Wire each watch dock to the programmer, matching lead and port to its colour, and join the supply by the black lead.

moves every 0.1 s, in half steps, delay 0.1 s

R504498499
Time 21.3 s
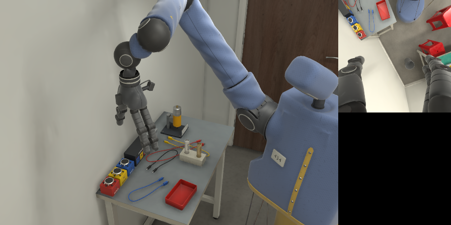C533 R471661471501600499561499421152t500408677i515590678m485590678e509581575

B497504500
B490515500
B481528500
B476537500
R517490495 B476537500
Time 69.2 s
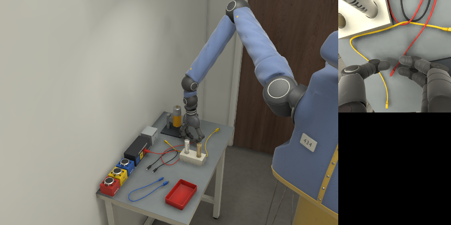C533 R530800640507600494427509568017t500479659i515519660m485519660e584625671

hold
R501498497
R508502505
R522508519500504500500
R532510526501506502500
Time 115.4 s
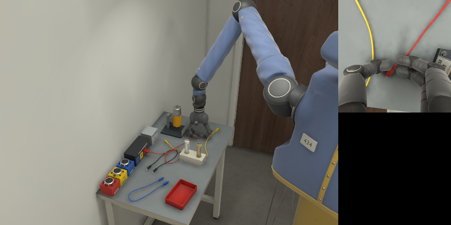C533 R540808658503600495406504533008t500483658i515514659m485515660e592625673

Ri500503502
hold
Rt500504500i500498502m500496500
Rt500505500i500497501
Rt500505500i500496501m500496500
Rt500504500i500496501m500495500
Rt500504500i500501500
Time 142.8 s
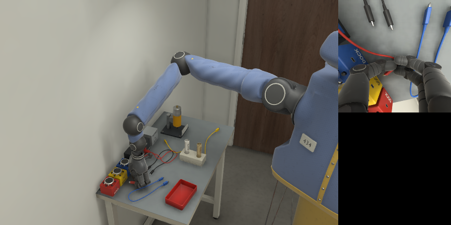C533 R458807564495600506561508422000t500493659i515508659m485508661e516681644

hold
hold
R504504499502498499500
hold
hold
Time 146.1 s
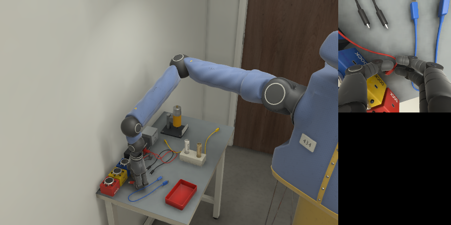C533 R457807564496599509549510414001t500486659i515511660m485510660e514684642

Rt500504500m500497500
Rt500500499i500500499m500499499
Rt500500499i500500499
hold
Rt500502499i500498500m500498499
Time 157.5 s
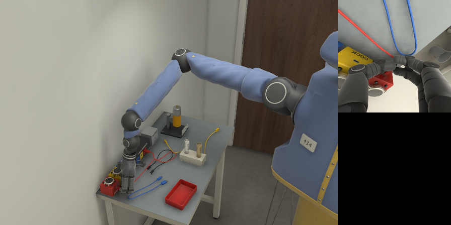C533 R444801545483597481529486405000t500492658i515505660m485507660e516677645

hold
hold
R494496502497500503500
R494496502491500505500
R495496504488500507500
R493496505487500505500
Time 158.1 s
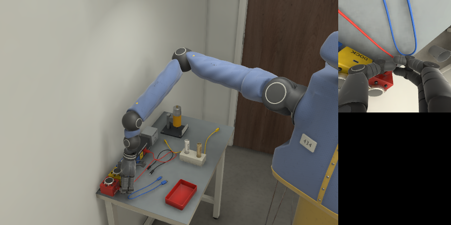C533 R444801545481596478529484406000t500492658i515505660m485507660e517676646

R493496505489500504500
hold
R493496505496500501500
hold
hold
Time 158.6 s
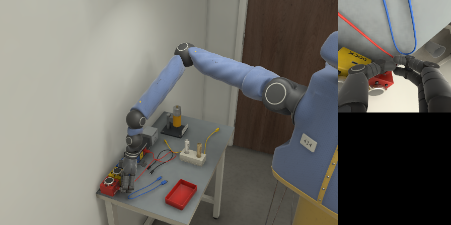C533 R444801545479593471530478407000t500492658i515505660m485507660e520671648

R493498503
hold
R494498502504502505500
R494500502507502508500
R494502502510500509500
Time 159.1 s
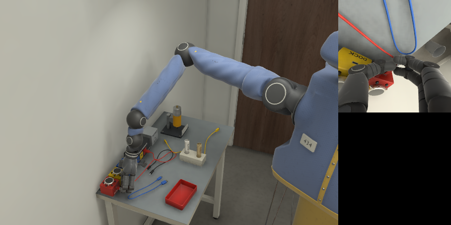C533 R444801545477593472529479407000t500492658i515505660m485508660e520671648

R494502502510500509500
R494502502510500509500
R493500503508500510500
hold
hold
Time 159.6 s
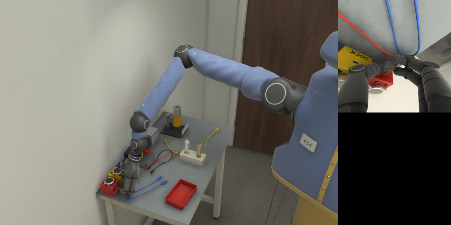C533 R443802545469593479531489405000t500492658i515505660m485508660e519673647

hold
R493496503497502503500
R492496501491504505500
R492496501487504505500
R492494501487504505500
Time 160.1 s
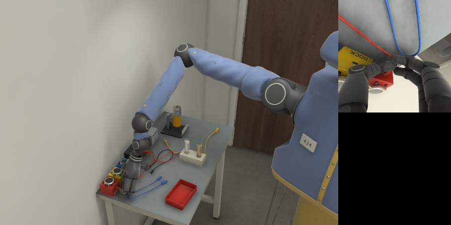C533 R443803545467592478530489405000t500492658i515505660m485508660e520671648

R491494504490502506500
R491494504493502505500
R489494504498502501500
R488496502502500499500
R488494502502500499500
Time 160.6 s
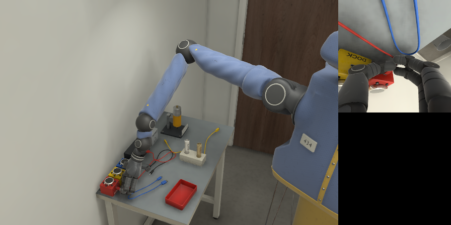C533 R443803544463589472528482406000t500492658i515505660m485508660e522668650

hold
hold
hold
R493496503
R496496501
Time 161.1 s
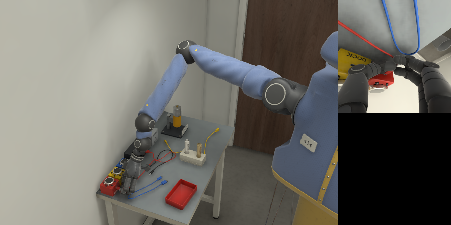C533 R443803544463589473528483406000t500492658i515505660m485508660e522668649

R498494501
R499494498
R501494497
hold
R500494500
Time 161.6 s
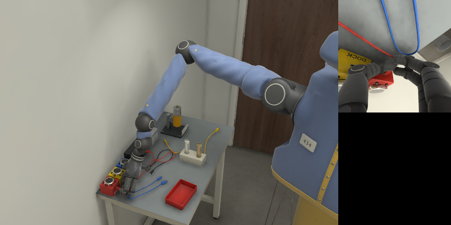C533 R443803544463589473528483406000t500491658i515505659m485507660e522668650

hold
hold
hold
R504496499
R505496496
R507496495
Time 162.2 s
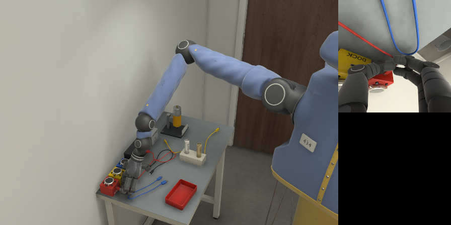C533 R443802544463589473528483406000t500491658i515505659m485507660e522668650

R509498496
hold
hold
R502496499
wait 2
R500494500
R498494501498500501500
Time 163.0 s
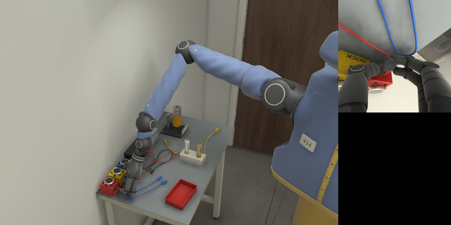C533 R444802544463589473528483406000t500490658i515505659m485506660e522668650

R499494503496500501500t500503499
R499496503
R496496501
R496498501i500499499m500496498
hold
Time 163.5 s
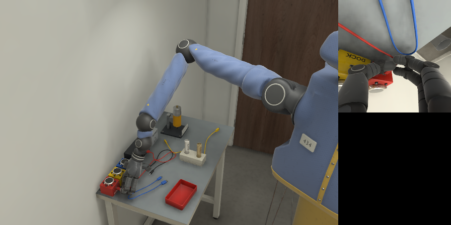C533 R444802544463588471528481406000t500491658i515505659m485507660e522667650

hold
R501496502
R504496500
hold
R503496501
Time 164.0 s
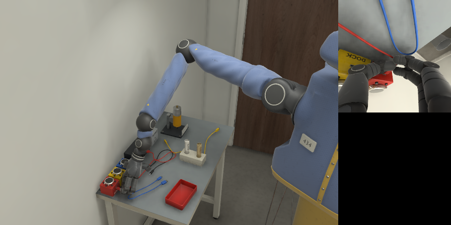C533 R444802544463588471528481406000t500491658i515505659m485507660e522667650

R499496503
R497496503
R497496503
R495496504
hold
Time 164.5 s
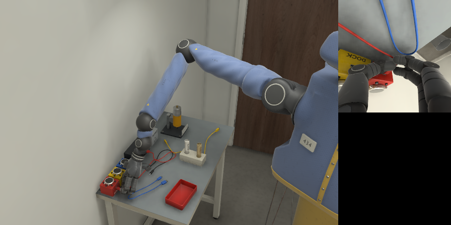C533 R444802544463588471528481406000t500491658i515505659m485507661e522667650

hold
R501496502
R504496500
hold
hold
hold
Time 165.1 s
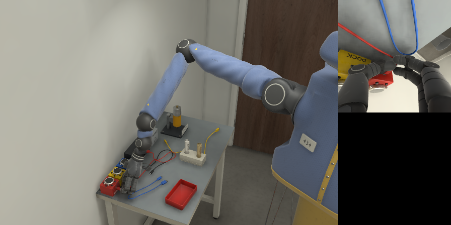C533 R444802544463588471528481406000t500491659i515505659m485507660e522667650

R499496503
R497496503t500503498i500498499m500494498
R494498502
Rt500504497i500497498m500493497
hold
R497496503t500502498i500499499m500495498
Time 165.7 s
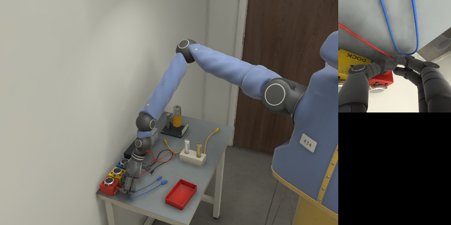C533 R444802544463588471528481406000t500492658i515505659m485507661e522667650

hold
hold
R503496501t500503497i500498499m500494497
R506496500
R506496500
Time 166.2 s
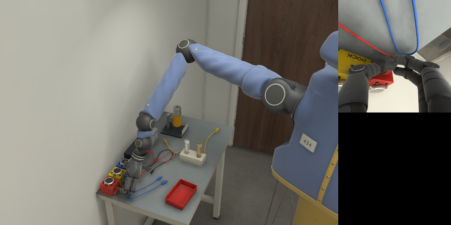C533 R444802544463588471528481406000t500491658i515505659m485507661e522667650

hold
R504494500t500505497i500497499m500493497
hold
hold
hold
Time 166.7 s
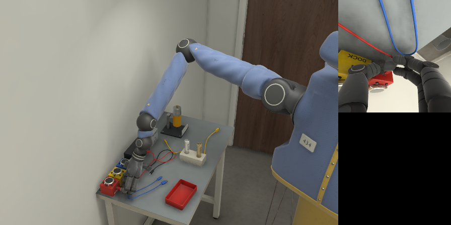C533 R444802544463588471528481406000t500491658i515504659m485507661e522666650

R502498499493500503500t500504497i500499499m500495497
R501496502490500506500t500503498m500496498
R501496504491500505500
R500496500
R497496499
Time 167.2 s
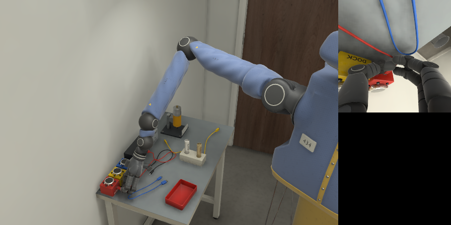C533 R444802545461586467529477407000t500491659i515504659m485506661e524664651

R496496501
R494498502
R494498502
R494498502502500499500
hold
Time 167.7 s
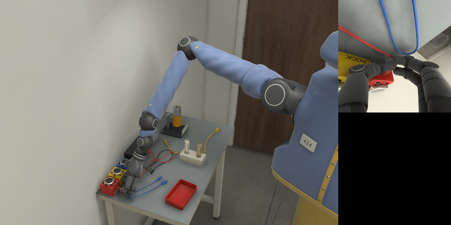C533 R444802545461586466529476407000t500492658i515504659m485507660e524664651

hold
hold
R498494501
R502494499
R503496497
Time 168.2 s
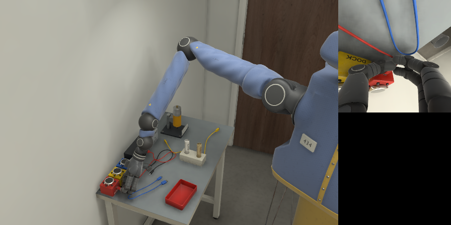C533 R444802545461586467529477407000t500492658i515504659m485507660e524664651

R503496497502500499500
R503494497
R503494497502500499500
hold
hold
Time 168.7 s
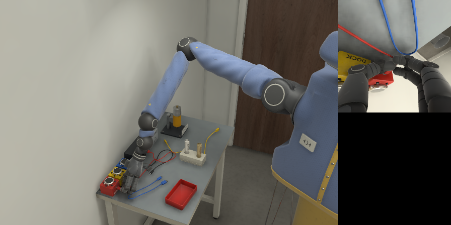C533 R444802544461587468529478407000t500491659i515504659m485507660e523664651

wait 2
R500496500
hold
R497496499
hold
R496496501
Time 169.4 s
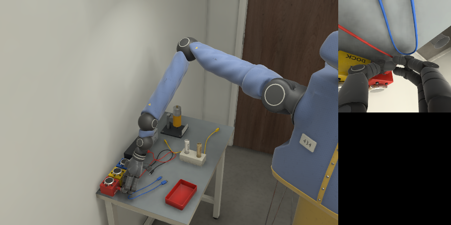C533 R444802544462587468529478407000t500491658i515504659m485507660e523665651

hold
hold
R498498501502500499500
R498500501504500499500
R499502503504500499500
R499500503504500499500
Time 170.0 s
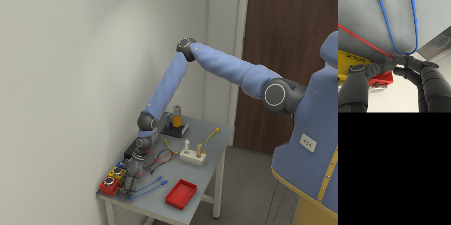C533 R444802544462587469528479406000t500491658i515504659m485507660e523666650

R502498499
R506498498
R510496498
R511494500
hold
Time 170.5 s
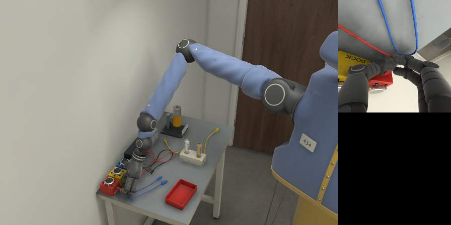C533 R444803544463588471528481406000t500491659i515504659m485507660e522666650

R506496500
hold
hold
hold
R500496500498500501500
R500494500494500502500
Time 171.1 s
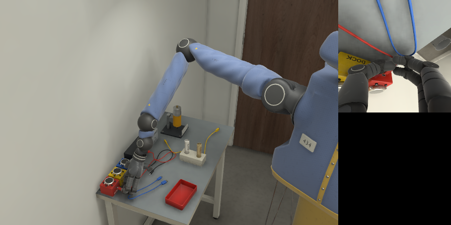C533 R445802544463588470528480406000t500491659i515504659m485507660e523666650

hold
R503496501
R502496499499500503500
hold
hold
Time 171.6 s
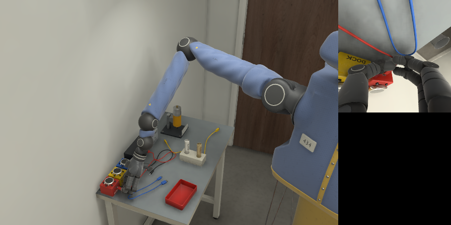C533 R445802544462587468529478407000t500491659i515504659m485507660e523664651

R502496499
R500496500
R499496498
R499496498
R498496501
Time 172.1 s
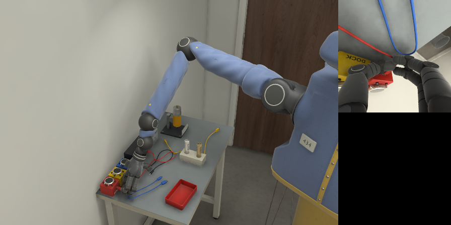C533 R444802544461586468529478407000t500491659i515504659m485507660e523664651

hold
hold
hold
R500496500
R498496501i500499500
R496498501502500499500
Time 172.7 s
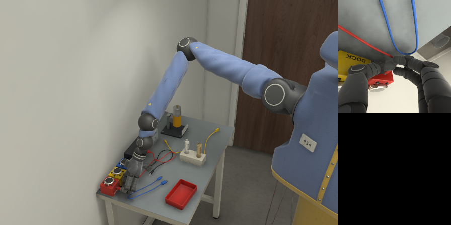C533 R444802544461586468529478407000t500491659i515504659m485507661e523664651

R494498502504500499500
R493498503504502499500
hold
R493496505502500499500
hold
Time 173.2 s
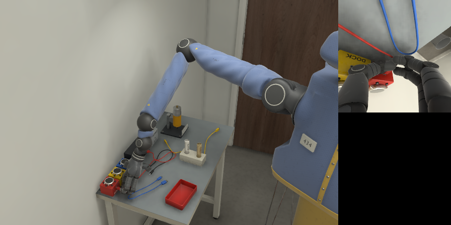C533 R444802544462588470528480406000t500492658i515504659m485507660e523666650

hold
R491496505
hold
R490496506
R489498504
R489498504502500499500
R490496506504500499500
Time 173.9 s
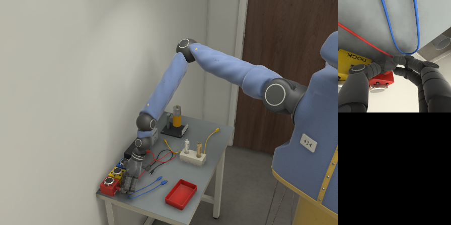C533 R443802544463588470528480406000t500492658i515504659m485508660e522667650

R490494506
R489492504
R489494504
R488498502
R489498504
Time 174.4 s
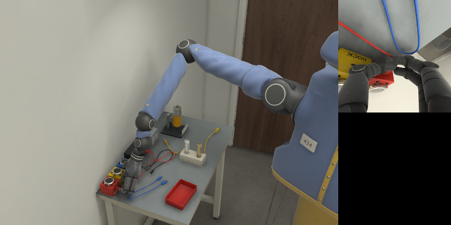C533 R443802545463589471528481406000t500492658i515504659m485508660e522667650

R490498506
R490496508
hold
hold
R491496504
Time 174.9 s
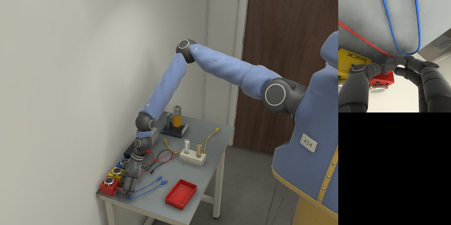C533 R443803545463588471529481406000t500493658i515504659m485508660e522667650

hold
hold
R490494506502502499500
R488494507504502499500
R487496505506500498500
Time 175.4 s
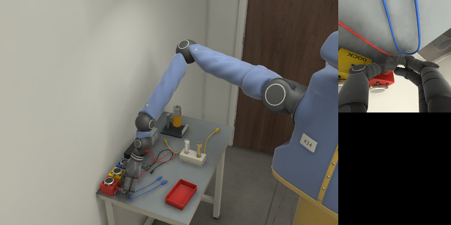C533 R443802545463589472528482406000t500493658i515504659m485508660e522668650

R488496507507500497500
R486496508
R486494508506500498500
R486494508506500498500
R485494506504502499500
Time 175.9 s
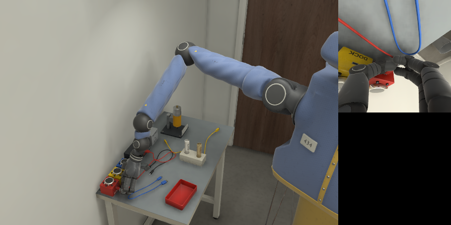C533 R443802545465591476528486405000t500493658i515505659m485509660e521670649

R485494506504502499500
R484496504
R485498506
R486498508
R487498510
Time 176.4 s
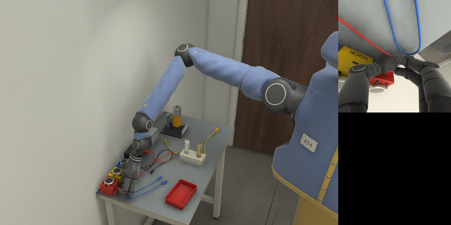C533 R443802545465591478528487405000t500493658i515505659m485509660e520672648

R487496510
hold
hold
hold
R487498505
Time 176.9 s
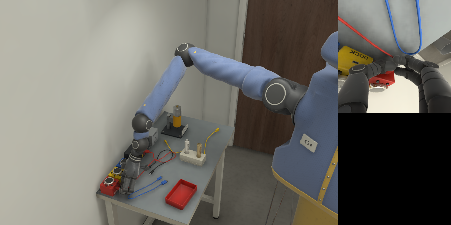C533 R442802545466591478528488405000t500493658i515505659m485509660e520671648

R487500505
hold
R487500505
R485500506
R484500504
R485500506
hold
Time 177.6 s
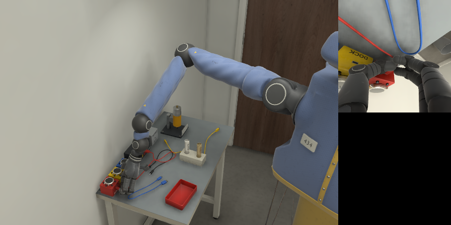C533 R442803545465591478528488405000t500493657i515505659m485509659e520672648

R486500508
R487498510
R486498508
R485498506
hold
hold
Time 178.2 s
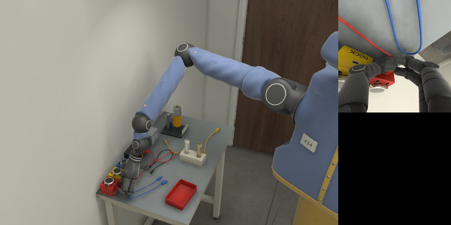C533 R442803545465591478528488405000t500493658i515505659m485509659e520672648

hold
R485500506
R483500507
R483500507503500497500
hold
R481500505504502499500
R481500505504502499500
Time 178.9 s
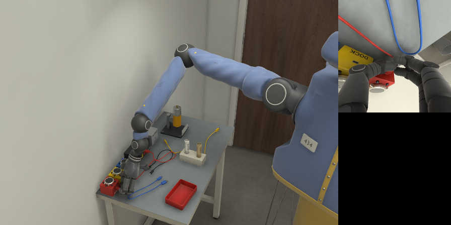C533 R442803545466592479528488405000t500493657i515505659m485509659e519672648

R481502507
hold
R482502509
R483500511
R482498509
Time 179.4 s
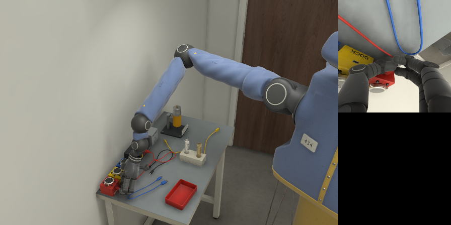C533 R442803545466592480528489405000t500493657i515505659m485509659e519673647

R481498507
hold
R481500507
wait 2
R493498503t500499500i500500499m500494500
R502496499t500494501i500506501m500500501
R504498499t500489502i500512501m500507501
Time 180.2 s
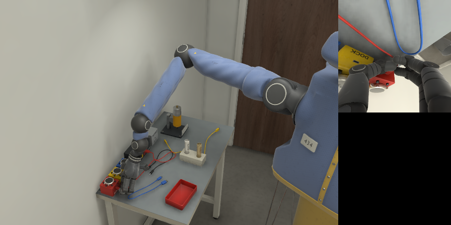C533 R442802545466592480528489405000t500493658i515505659m485509659e519673647

R504496499501500497500t500488502i500513501m500510501
R506494498506502493500t500489502m500510501
R506494500510504487500t500492501m500505500
R506496498516506481500t500495500
R506498498520506479500t500500499
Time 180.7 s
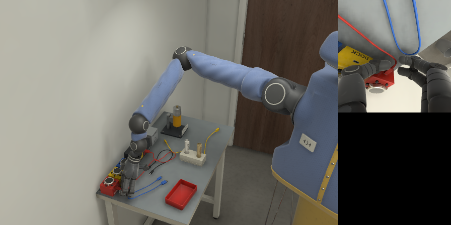C533 R443802545470594484525492404017t500479659i515518660m485519661e517676646

R506498498522506479500t500502499
R506496498524506478500
R507494497520506479500
R507494497516504485500e464536452
R504494500512502491500e474516467
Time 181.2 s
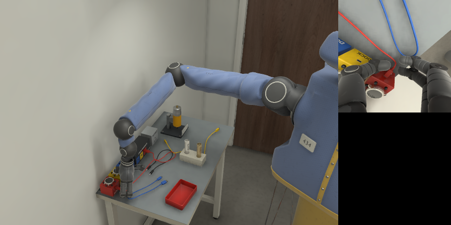C533 R444802545487599502520505402017t500480658i515519660m485519660e508693634

R504496499
hold
hold
R502498499493500498500t500504500i500496500m500496500
R502496499489500498500t500505500i500495500m500495500
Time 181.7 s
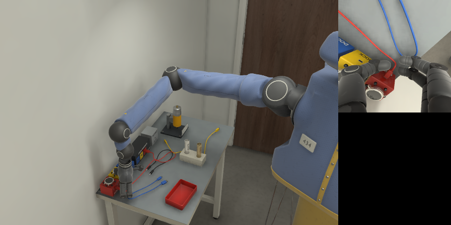C533 R444802545491599507520509402017t500480658i515519660m485519660e505694630

R503494501491500499500i500495500m500495500
Rt500503500i500495500m500495500
R502498499t500503500i500495500m500495500
Rt500503500i500495500m500495500
R500496500t500504500i500495500m500495500
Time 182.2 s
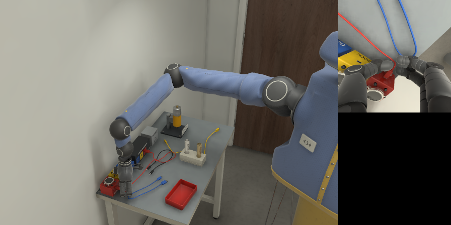C533 R444802545492600501520503402004t500485658i515512660m485512660e507692633

R499496503t500504500
R497496503t500504500
R496496501t500502498i500497498m500497498
R494496502t500502498i500497498m500495498
R494498502t500502498i500497498
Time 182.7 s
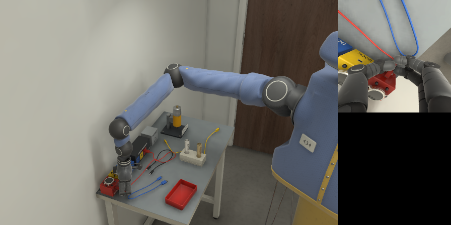C533 R443802546493600501520503402000t500490658i515507660m485508661e507692633

R495496504t500503499i500497499m500494497
R493496505
R491496505t500503499i500497499m500493497
Rt500503498
R491496505
